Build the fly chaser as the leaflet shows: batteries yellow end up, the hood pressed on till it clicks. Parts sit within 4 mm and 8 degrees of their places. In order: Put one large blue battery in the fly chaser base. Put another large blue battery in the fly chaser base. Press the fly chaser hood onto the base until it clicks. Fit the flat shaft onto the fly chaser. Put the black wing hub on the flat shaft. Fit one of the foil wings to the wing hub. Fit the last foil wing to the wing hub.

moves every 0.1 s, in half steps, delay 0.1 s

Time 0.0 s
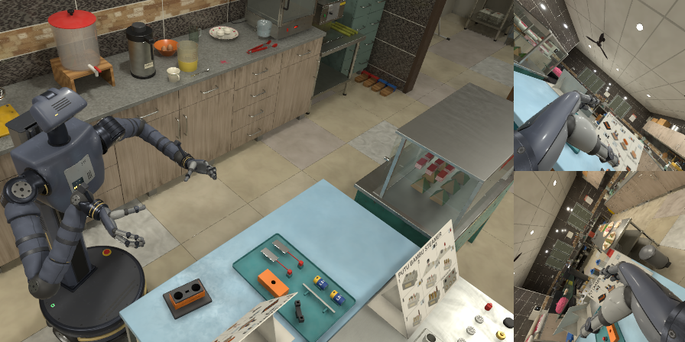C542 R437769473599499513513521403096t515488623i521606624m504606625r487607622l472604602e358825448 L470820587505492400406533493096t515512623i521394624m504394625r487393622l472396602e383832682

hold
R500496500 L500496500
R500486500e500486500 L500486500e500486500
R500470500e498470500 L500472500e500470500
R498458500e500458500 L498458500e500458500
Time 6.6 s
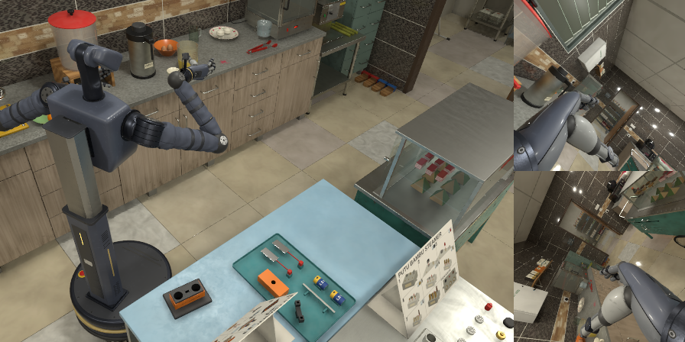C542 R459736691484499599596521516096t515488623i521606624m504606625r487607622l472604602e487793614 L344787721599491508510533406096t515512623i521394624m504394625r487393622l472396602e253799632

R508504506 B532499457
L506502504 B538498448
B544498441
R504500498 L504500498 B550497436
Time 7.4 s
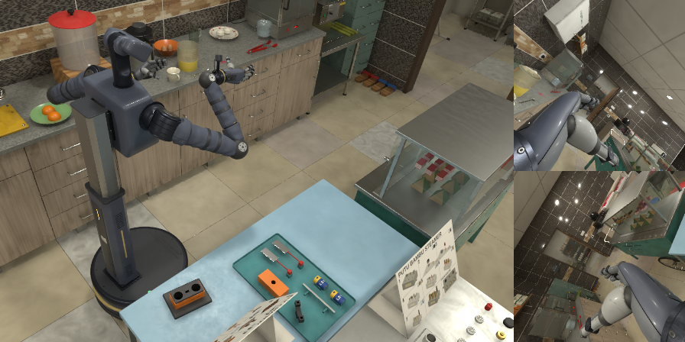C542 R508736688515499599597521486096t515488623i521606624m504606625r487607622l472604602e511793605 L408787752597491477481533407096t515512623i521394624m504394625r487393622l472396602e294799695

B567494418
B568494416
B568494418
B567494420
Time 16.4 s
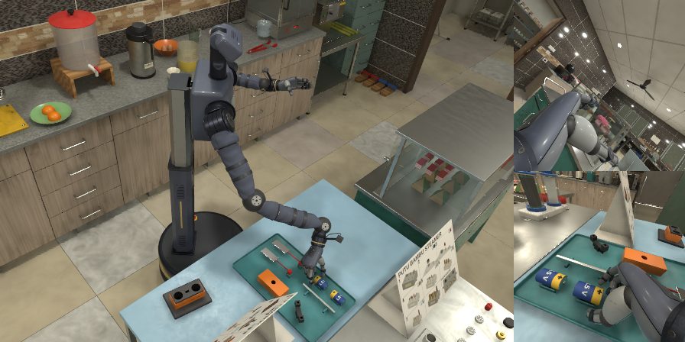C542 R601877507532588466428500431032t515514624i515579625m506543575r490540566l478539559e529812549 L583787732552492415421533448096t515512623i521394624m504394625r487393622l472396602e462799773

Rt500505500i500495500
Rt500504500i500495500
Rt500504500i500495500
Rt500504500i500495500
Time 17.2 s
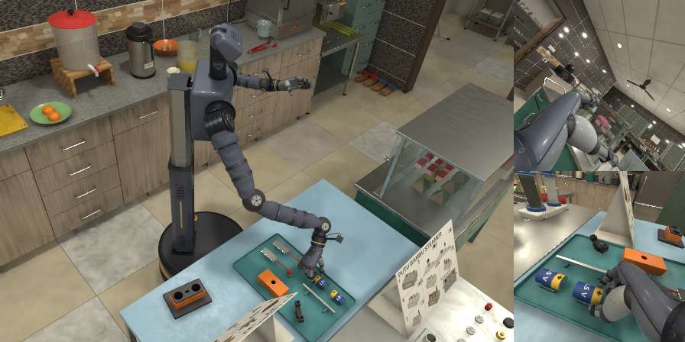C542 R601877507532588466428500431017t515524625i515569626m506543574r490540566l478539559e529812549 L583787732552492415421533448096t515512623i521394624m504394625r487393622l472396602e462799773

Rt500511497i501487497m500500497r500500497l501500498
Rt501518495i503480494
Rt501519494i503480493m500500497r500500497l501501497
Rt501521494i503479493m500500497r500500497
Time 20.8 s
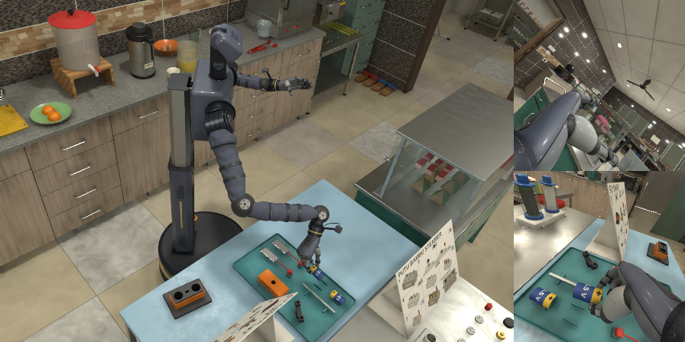C542 R591857505528593475430502429015t515525624i515566625m506543566r491541559l480537555e516804534 L583787732552492415421533448096t515512623i521394624m504394625r487393622l472396602e462799773

R406478465524492520500e428450447
R402478463524490522500e430442449
R402482463524490522500e432438455
R404484461524492522500e440432461
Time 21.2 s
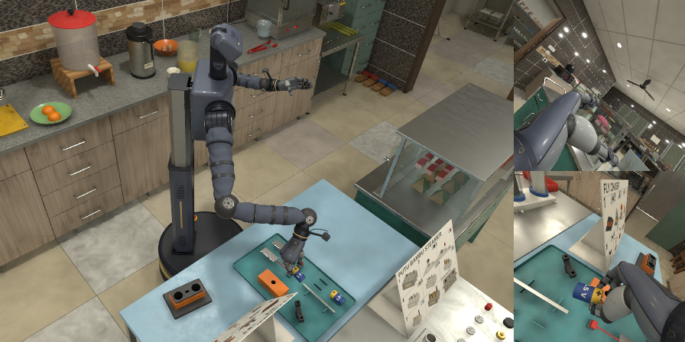C542 R571853498516599493434505425015t515525624i515566625m506543566r491541559l480537555e501794523 L583787732552492415421533449096t515512623i521394624m504394625r487393622l472396602e462799773

R404486459522492524500
R402486459522490524500
R404488461520490524500
R406490461520492526500
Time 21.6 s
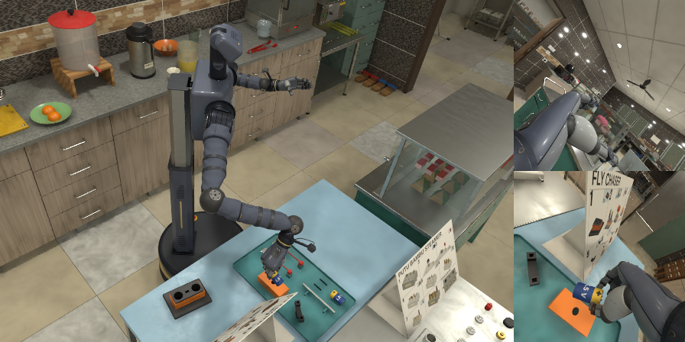C542 R549850490499599510438507422015t515525624i515566625m506543566r491541559l480537555e488779516 L583787732552492415421533449096t515512623i521394624m504394625r487393622l472396602e462799773

R404494461520492528500
R402496461518492528500
R402496461516490528500
R402498463518490528500
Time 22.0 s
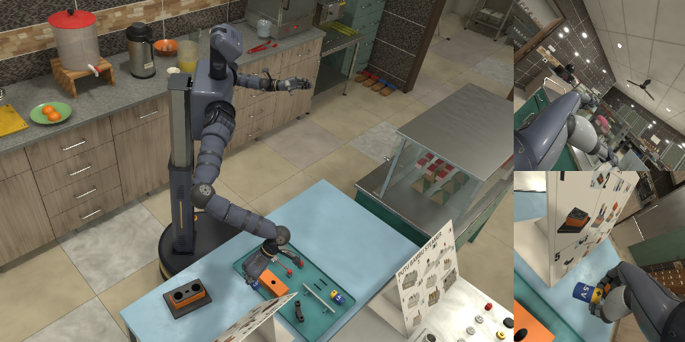C542 R525848481476594525442507418015t515525624i515566625m506543566r491541559l480537555e478775515 L583787732552492415421533448096t515512623i521394624m504394625r487393622l472396602e462799773

R402502465516492530500
R402504467516492532500e486490500
R404506469516492530500e490486498
R404508473514492530500
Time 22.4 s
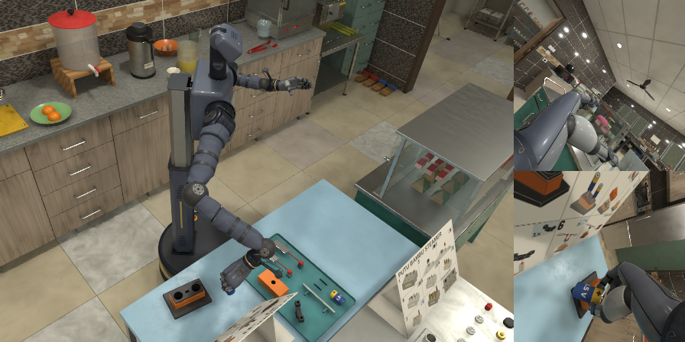C542 R506848475457584533446506416015t515525624i515566625m506543566r491541559l480537555e474775516 L583787732552492415421533448096t515512623i521394624m504394625r487393622l472396602e462799773

R402512479514492532500
R402514485514492532500
R408518491512492532500
R416520499512492530500
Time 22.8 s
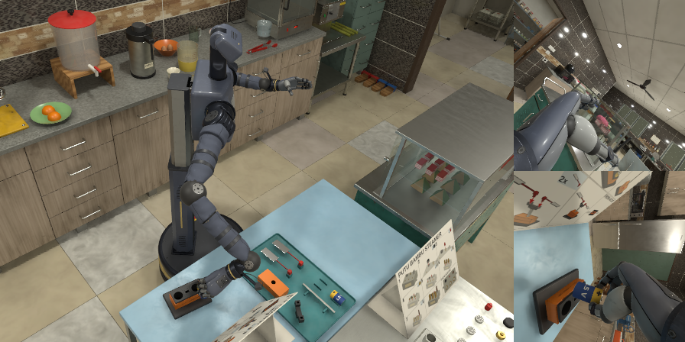C542 R481850470435565539450503413015t516525624i515566625m506543566r490541559l480537555e472774516 L583787732552492415421533448096t515512623i521394624m504394625r487393622l472396602e462799773

R430520505510494524500e502506500
R442520510508496520500
R460516512504498514500
R476512512504498510500
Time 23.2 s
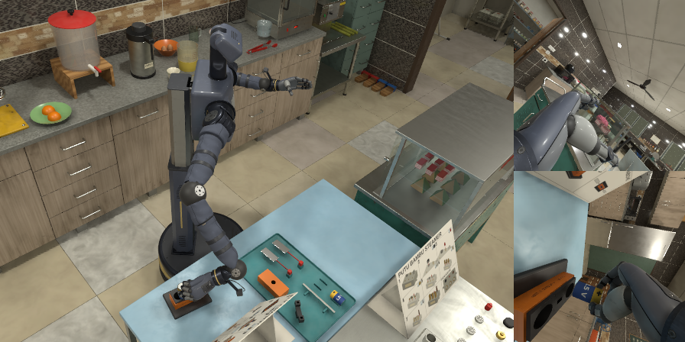C542 R467854471424551540454501411015t516525624i515566625m506543566r491541559l480537555e472775516 L583787732552492415421533449096t515512623i521394624m504394625r487393622l472396602e462799773

R488506508
hold
R500498500
hold
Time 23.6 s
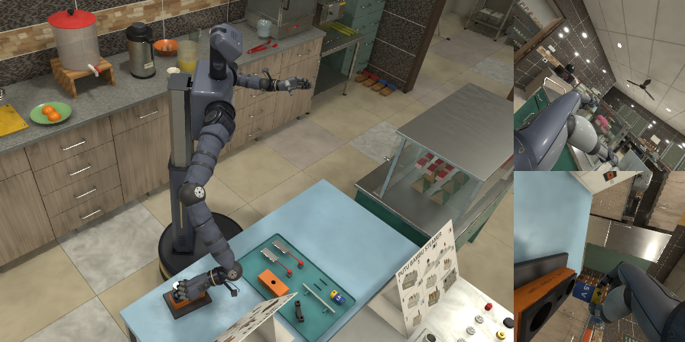C542 R464856472421547541454500411015t516525624i515566625m506543566r491541559l480537555e472777517 L583787732552492415421533448096t515512623i521394624m504394625r487393622l472396602e462799773

hold
R502502500
R502506500
R502508502
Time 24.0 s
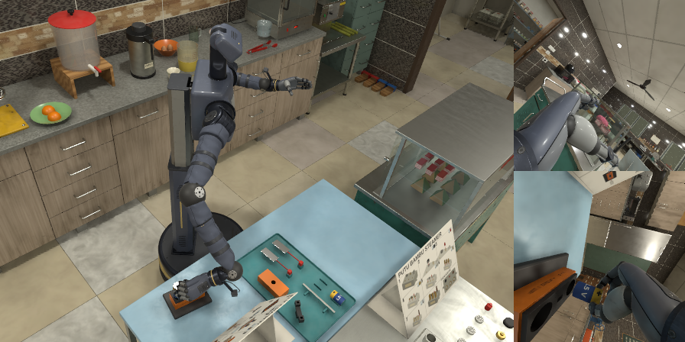C542 R464856472421547540454500411015t516525624i515566625m506543566r491541559l480537555e472777517 L583787732552492415421533448096t515512623i521394624m504394625r487393622l472396602e462799773

R502508502
R500510500
R500510500
R500510502
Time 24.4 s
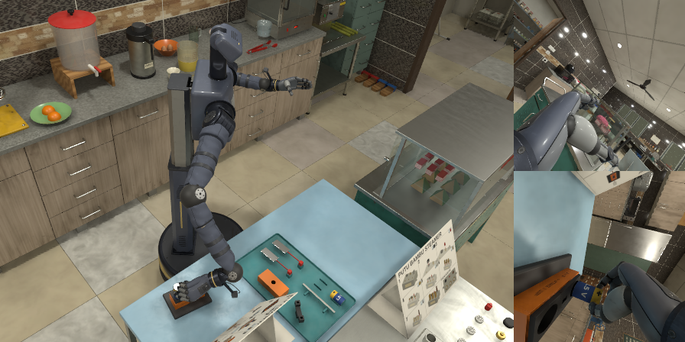C542 R464858472421547540454500411015t516525624i515566625m506543566r491541559l480537555e472779517 L583787732552492415421533448096t515512623i521394624m504394625r487393622l472396602e462799773

R500510502
R500510500
R500510500
R500510500
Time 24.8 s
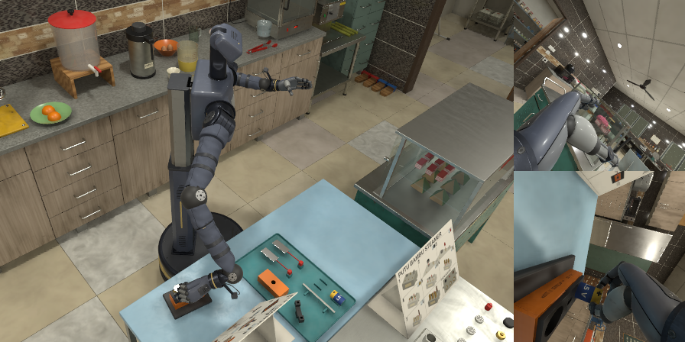C542 R464860472421547541454500411015t516525624i515566625m506543566r491541559l480537555e473782518 L583787732552492415421533448096t515512623i521394624m504394625r487393622l472396602e462799773

R500510500
R500508500
R502510500
R500510500
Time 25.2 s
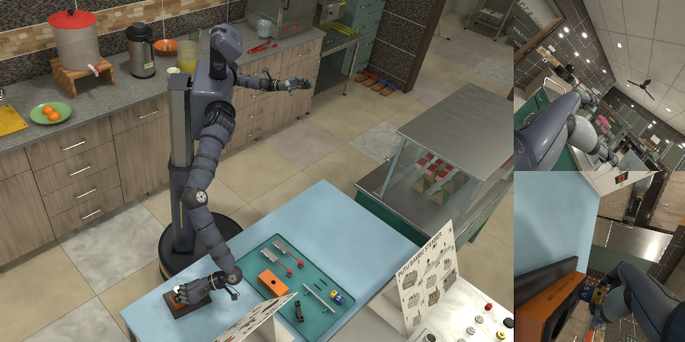C542 R464863472421547540454500411015t516525624i515566625m506543566r491541559l480537555e474784519 L583787732552492415421533448096t515512623i521394624m504394625r487393622l472396602e462799773

R500510502
R500510500
R500510500
R500510500
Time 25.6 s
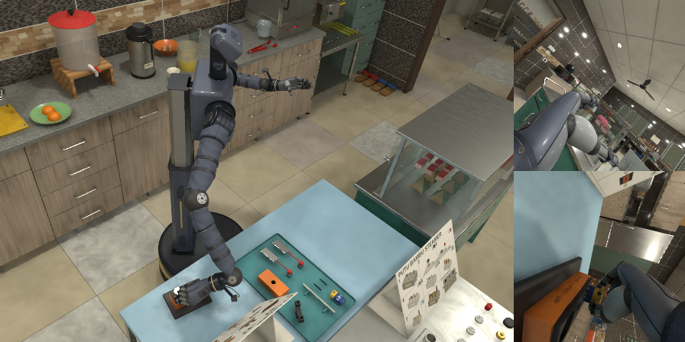C542 R464865472421547540454500411015t516525624i515566625m506543566r491541559l480537555e474786519 L583787732552492415421533448096t515512623i521394624m504394625r487393622l472396602e462799773

R500510500
R500510502
R500508502
R500508500
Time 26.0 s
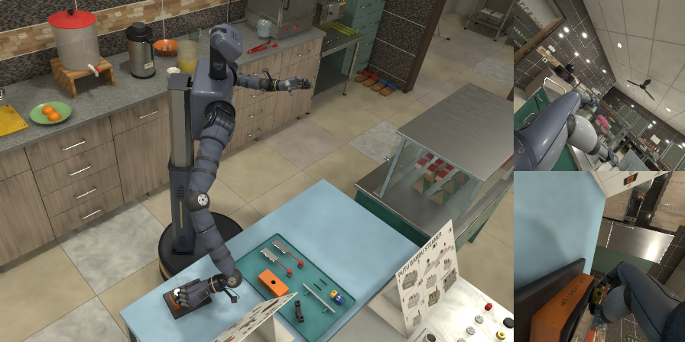C542 R464867473421547541454500411015t516525624i515566625m506543566r491541559l480537555e475789520 L583787732552492415421533448096t515512623i521394624m504394625r487393622l472396602e462799773

R500506500
R500504500
hold
hold
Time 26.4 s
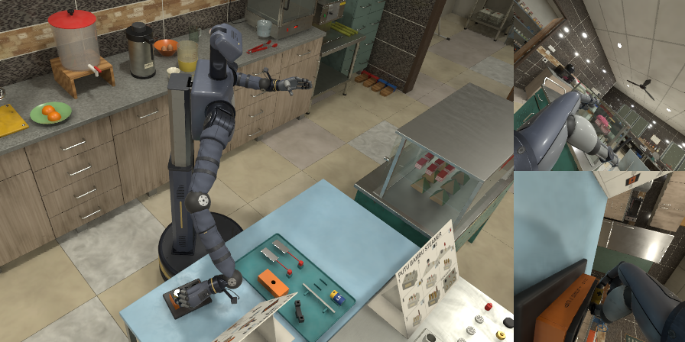C542 R464868472421547540454500411015t515525624i515566625m506543566r491541559l480537555e476790521 L583787732552492415421533448096t515512623i521394624m504394625r487393622l472396602e462799773

R500500500t502516496i503485496l500499500
R500498500t501505499i501495499l500500501
Rt500499500i500501500l500501500
Rt499498500i499502500l500501500
Rt500497500i500503500
Rt500496500i500503500
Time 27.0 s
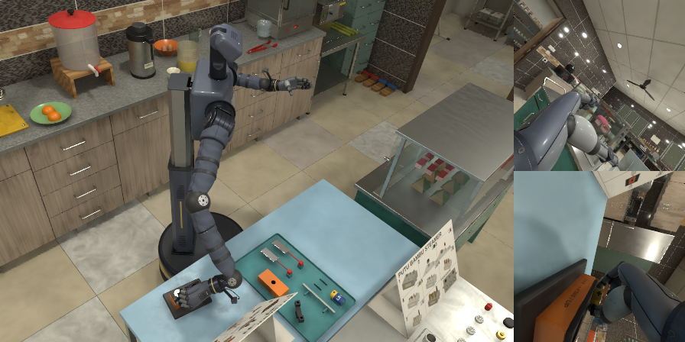C542 R464868472421547540454500411018t515523624i515569625m506543566r490541559l479538555e476790521 L583787732552492415421533448096t515512623i521394624m504394625r487393622l472396602e462799773

Rt500490500i500510500m500500502r500500502l500500502
Rt500492500m500500506l500501503
Rm500500506
Rm500500505r500500502l500501502
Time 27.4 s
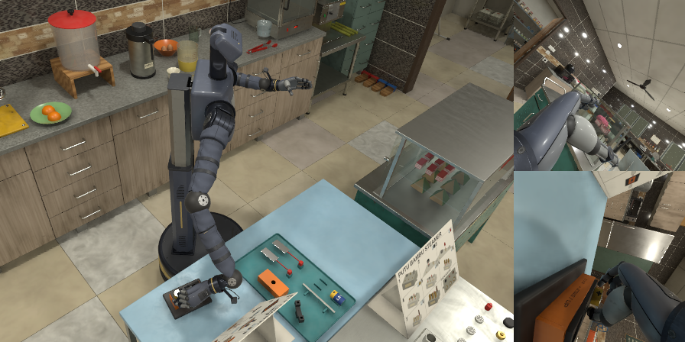C542 R464868472421547540454500411030t515515624i515578625m506543569r490541561l479538557e476790521 L583787732552492415421533448096t515512623i521394624m504394625r487393622l472396602e462799773

R500498500
R508494496r500500502l500500501
R518488492r500500502l500500501
R530484492500496498500
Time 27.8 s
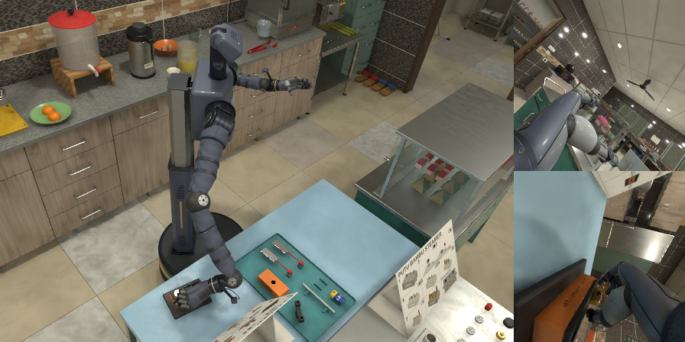C542 R465867472421547540454500411033t515513624i515579625m506543574r491541563l479539559e477790521 L583787732552492415421533448096t515512623i521394624m504394625r487393622l472396602e462799773

R538482494500490496500r499500502
R544482502500484496500
R548484510502476494500
R554488516502470494500
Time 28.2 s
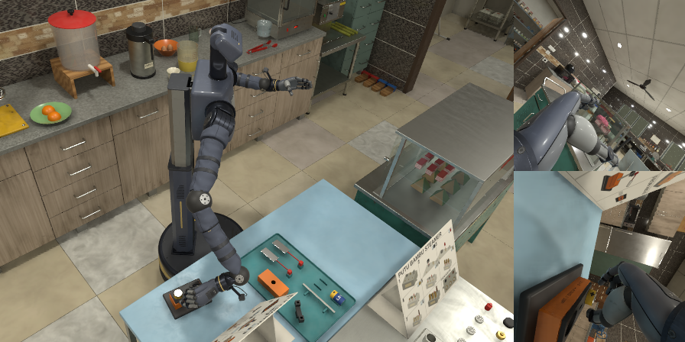C542 R473864471420549535461501408033t515513624i515579625m506543574r490541565l478539560e477787519 L583787732552492415421533448096t515512623i521394624m504394625r487393622l472396602e462799773

R556492520500466492500
R558494520500464492500
R558492520502464492500
R558494520502464490500e506468490
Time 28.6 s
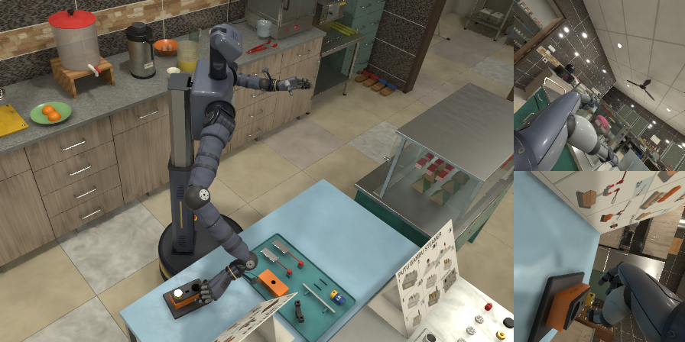C542 R485862474416553514485503401033t515513624i515579625m506543574r490541565l478539560e476779517 L583787732552492415421533448096t515512623i521394624m504394625r487393622l472396602e462799773

R558496518500464490500e512470490
R558496518500464492500
R558496516502464492500
R560498517502464490500
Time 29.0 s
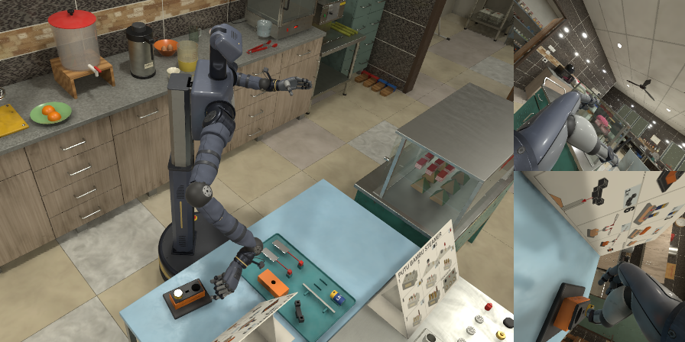C542 R497861478419558492513503401033t515513624i515579625m506543574r490541565l478539560e478773515 L583787732552492415421533448096t515512623i521394624m504394625r487393622l472396602e462799773

R558498516500464490500
R558496516500464492500
R560498517502464492500
R560500515502464492500e516486496
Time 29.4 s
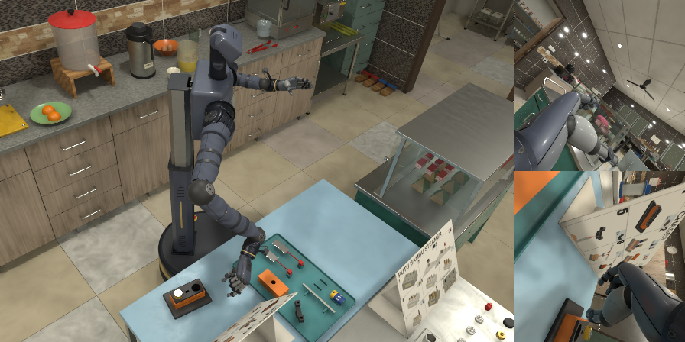C542 R511861480428563471540502408033t515513624i515579625m506543574r490541565l478539560e480770514 L583787732552492415421533448096t515512623i521394624m504394625r487393622l472396602e462799773

R560498515500464492500e518486496
R560498515500464492500e514492498
R560500515500464492500e512492498
R562500515500462492500
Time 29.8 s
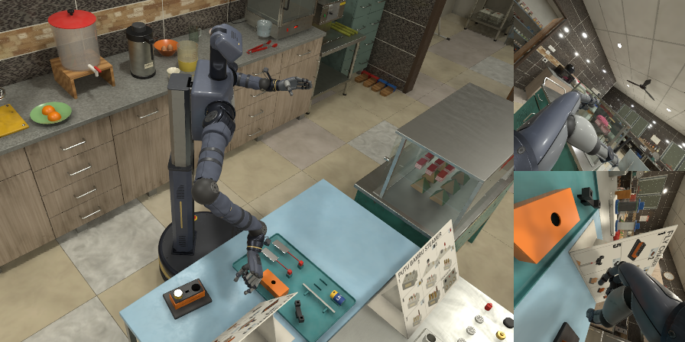C542 R524861483442567453563500422033t515513624i515579625m506543574r490541565l478539560e483767513 L583787732552492415421533448096t515512623i521394624m504394625r487393622l472396602e462799773

R562500513500462492500
R562500513502462494500
R562502513502464494500
R564502513500464494500
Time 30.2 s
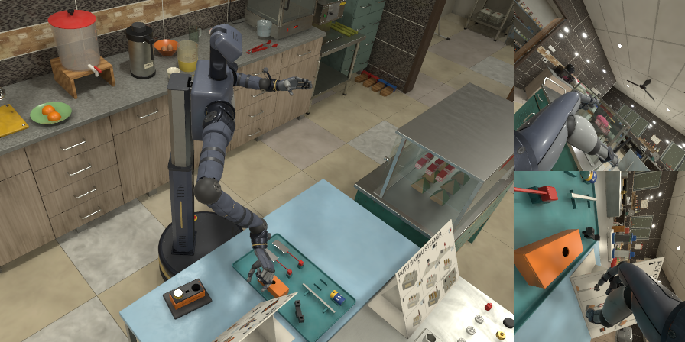C542 R538861485461570440582497443033t515513624i515579625m506543574r490541565l478539560e486766513 L583787732552492415421533448096t515512623i521394624m504394625r487393622l472396602e462799773

R562502513500462494500
R562502513500462496500
R564502511500462496500
R566502509500462496500
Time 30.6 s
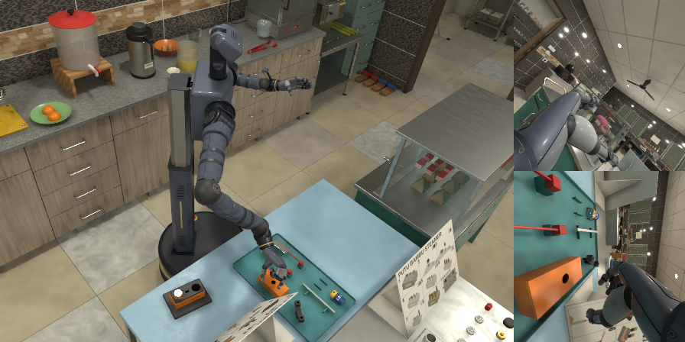C542 R553861488481571432594494468033t515513624i515579625m506543574r490541565l478539560e485769513 L583787732552492415421533448096t515512623i521394624m504394625r487393622l472396602e462799773

R566504511502462498500
R566504509502462498500
R566504509500462498500
R568502509500462498500
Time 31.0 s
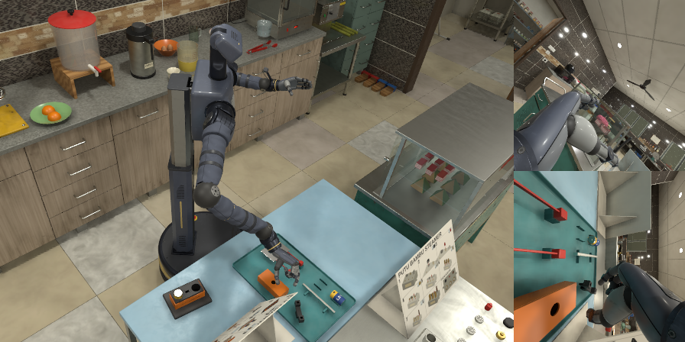C542 R568862490502571430600493495033t515513624i515579625m506543574r490541565l478539560e485773514 L583787732552492415421533448096t515512623i521394624m504394625r487393622l472396602e462799773

R568504509500462500500
R568504507500462502500
R570506507502462502500
R570506505502462502500
